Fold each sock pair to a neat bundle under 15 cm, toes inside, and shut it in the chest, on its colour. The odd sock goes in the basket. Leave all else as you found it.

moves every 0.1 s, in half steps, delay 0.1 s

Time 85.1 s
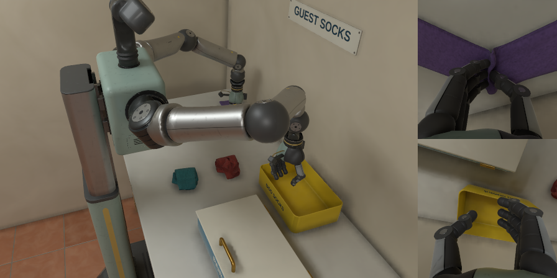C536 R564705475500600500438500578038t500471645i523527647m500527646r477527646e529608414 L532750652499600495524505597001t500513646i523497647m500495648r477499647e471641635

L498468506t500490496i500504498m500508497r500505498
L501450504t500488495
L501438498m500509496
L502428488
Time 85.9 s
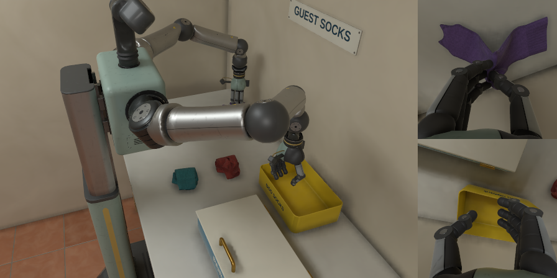C536 R564705475500600500438500578038t500471645i523527647m500527646r477527646e529608414 L534728648499600494524506597000t500511645i523501645m500494648r477503645e467628638

L507402456
L509408450
L511418443e515446476
L514428429502500501500e519444469
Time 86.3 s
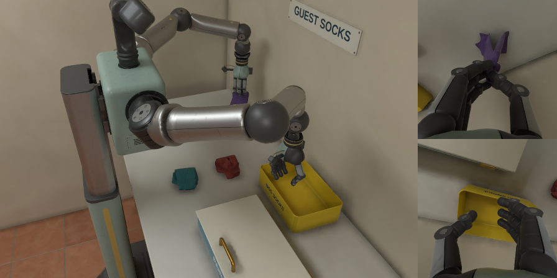C536 R564705475500600500438500578038t500471645i523527647m500527646r477527646e529608414 L537708639499600494524506597000t500511645i523501645m500493648r477503645e466617637

L517438415e524446462
L518454407502500501500e528460461
L520462405e533470461
L520466405502500501500e533466452
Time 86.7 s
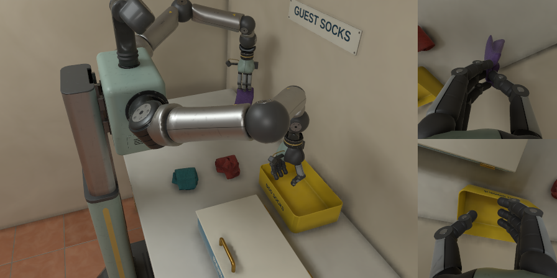C536 R564705475500600500438500578038t500471645i523527647m500527646r477527646e529608414 L541695622499600496524504597000t500511645i523501645m500493648r477503645e469605630

L520466405503500499500e535466449
L519466403e535472449
L519466403503500499500e536468440
L519466403e536470434
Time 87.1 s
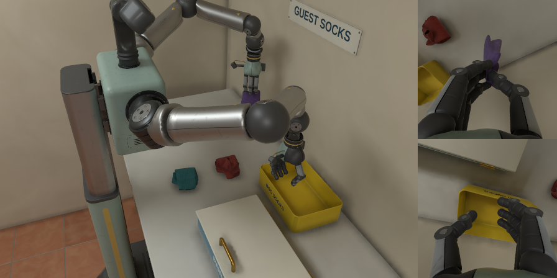C536 R564705475500600500438500578038t500471645i523527647m500527646r477527646e529607414 L546687601500600498524503597000t500511645i523501645m500493648r477503645e475598620

L519464407
L519466407500500500500
L518468413e529474428
L514476429503500499500e521474433
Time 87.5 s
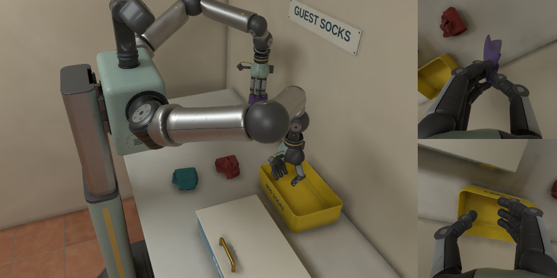C536 R564705474500600500438500578038t500471645i523527647m500527646r477527646e529608414 L552679578500600499524501597000t500511645i523501645m500493648r477503645e483591603

L509480448
L501488473
L498494495
hold
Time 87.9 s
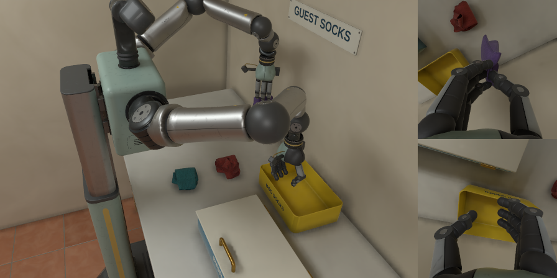C536 R564705474500600500438500578038t500471645i523527647m500527646r477527646e529608414 L554676568500600500524499597000t500511645i523501645m500493648r477503645e485589597

L497500503
hold
hold
hold
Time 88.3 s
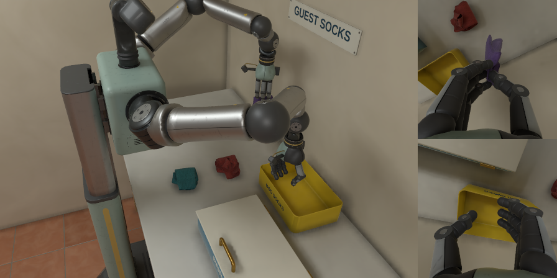C536 R564705475500600500438500578038t500471645i523527647m500527646r477527646e529608414 L554676569500600500524500597000t500511645i523501645m500493648r477503645e485589597

L497500503
hold
hold
hold
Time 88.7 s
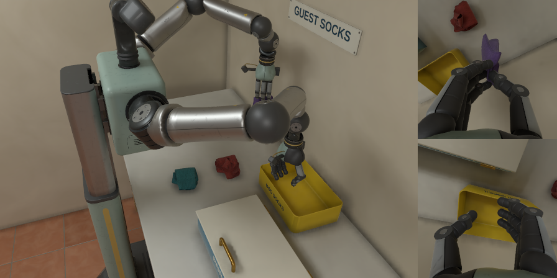C536 R564705474500600500438500578038t500471645i523527647m500527646r477527646e529608414 L554676569500600500524500597000t500511645i523501645m500493648r477503645e485589597

hold
hold
hold
hold
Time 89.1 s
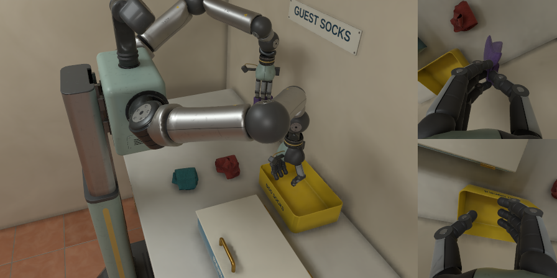C536 R564705474500600500438500578038t500471645i523527647m500527646r477527646e529608414 L554676569500600500524500597000t500511645i523501645m500493648r477503645e485589597

hold
hold
hold
B500494500
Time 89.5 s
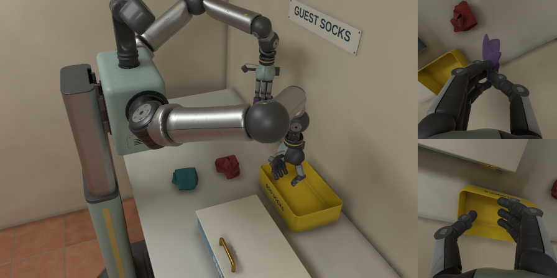C536 R564705474500600500438500578038t500471645i523527647m500527646r477527646e529608414 L554676569500600500524500597000t500511645i523501645m500493648r477503645e485589597

B500484500
B500472501
B500461501
B500453501
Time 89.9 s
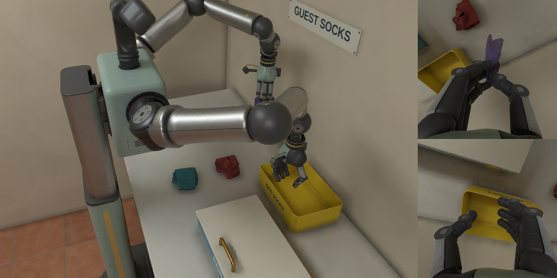C536 R566705470500600500438500578038t500471645i523527647m500527646r477527646e531608408 L555676565501600499524500597000t500511645i523501645m500493648r477503645e487589591

B500446502
B500442502
B500440502
B500441502
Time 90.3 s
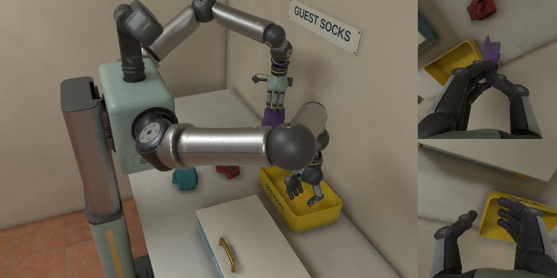C536 R574705448500600500438500578038t500471645i523527647m500527646r477527646e539608387 L563676543500600500524500597000t500511645i523501645m500493648r477503645e494589570

B500444501
B500449501
B500455501
L494498506 B500464501
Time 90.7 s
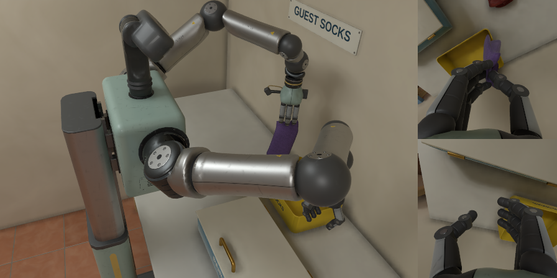C536 R582705425500600501437499578038t500471645i523527647m500527646r477527646e548608365 L571676519500600500523500597000t500511645i523501645m500493648r477503645e501589548

B500474501
B500486501
hold
hold
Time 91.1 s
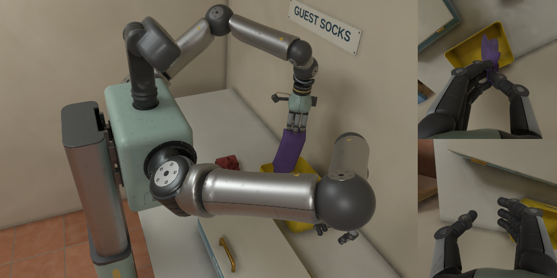C536 R586705414500600501437499578038t500471645i523527647m500527646r477527646e552607354 L575676509500600500523500597000t500511645i523501645m500493648r477503645e505589537

hold
hold
hold
L499498496
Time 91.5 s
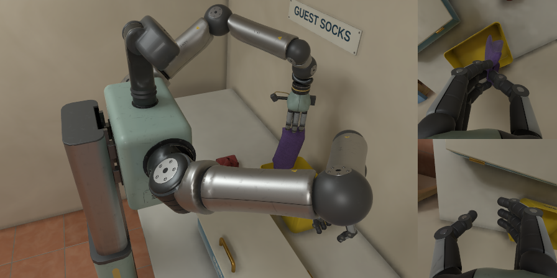C536 R586705416500600500437500577038t500471645i523527647m500527646r477527646e552607354 L574676510500600500523500597000t500511645i523501645m500493648r477503645e505589537

hold
hold
hold
hold
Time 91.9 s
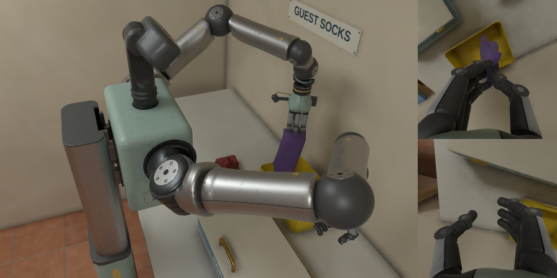C536 R586705415500600500437500578038t500471645i523527647m500527646r477527646e552608354 L575676509500600500523500597000t500511645i523501645m500493648r477503645e505589537

hold
hold
hold
hold
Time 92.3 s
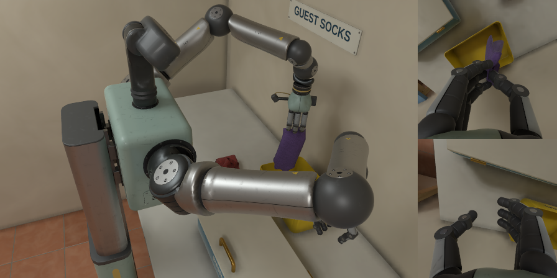C536 R586705415500600500437500578038t500471645i523527647m500527646r477527646e552608354 L575676509500600500523500597000t500511645i523501645m500493648r477503645e505589537

hold
hold
L497502501
L497520501
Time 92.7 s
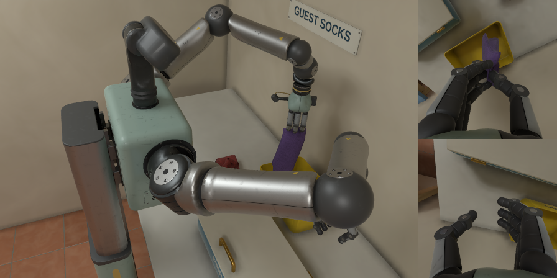C536 R586705415500600500437500578038t500471645i523527647m500527646r477527646e552608354 L575676509500600500523500597000t500511645i523501645m500493648r477503645e505589537

L499544504
L499572504
L500590500
L501596492
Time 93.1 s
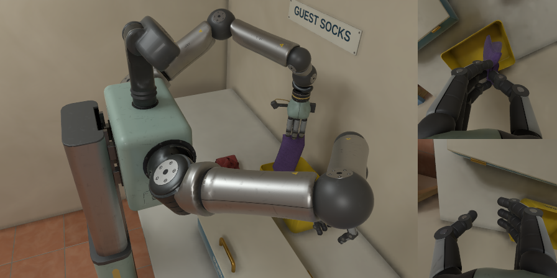C536 R586705415500600500437500578038t500471645i523527647m500527646r477527646e552608354 L575685510500600500523500597000t500511645i523501645m500493648r477503645e508594539

L503596480
L506592472e533554480
L508588467
L509586463
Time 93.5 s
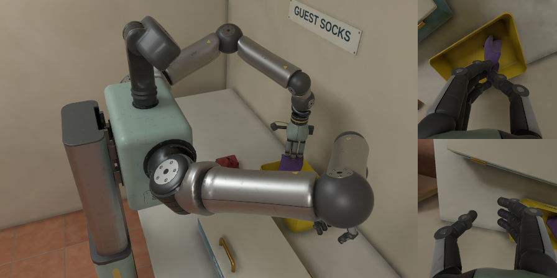C536 R586705415500600500437500578038t500471645i523527647m500527646r477527646e552608354 L576706506500600500523500597000t500511645i523501645m500493648r477503645e514606538

L509582463498500499500i500501500
R497498501 L509574465
L508564467
L508560467
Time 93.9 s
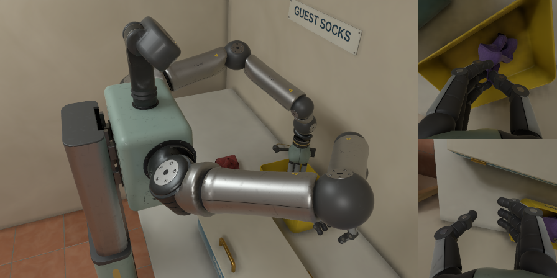C536 R586705415500600500437500578038t500471645i523527647m500527646r477527646e552608354 L579725498500600500523500597000t500511645i523501645m500493648r477503645e520618531

L508560467
L508556467
L508552467
L505542474
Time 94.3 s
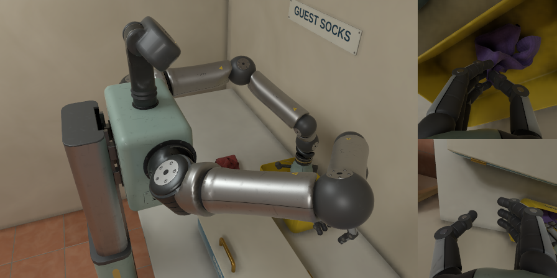C536 R586705415500600500437500578038t500471645i523527647m500527646r477527646e552608354 L581738490500600500523500597000t500511645i523502645m500493648r477503645e524628523

L502528484
L501512492e502526488
Le501518496
hold
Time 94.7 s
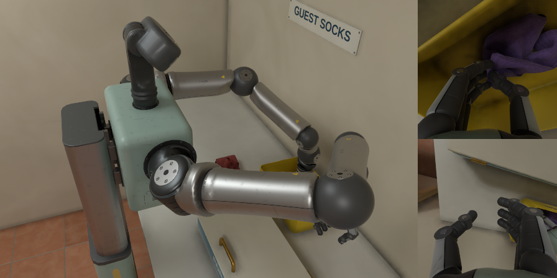C536 R586705415500600500437500578038t500471645i523527647m500527646r477527646e552608354 L583745486500600500523500597000t500511645i523502645m500493648r477503645e526636519

hold
hold
hold
Rt500499500i500501500m500501500r500501500 Lt500496499i500494502m500504499r500495502
L496494501t500523506i500467508m500476505r500466508
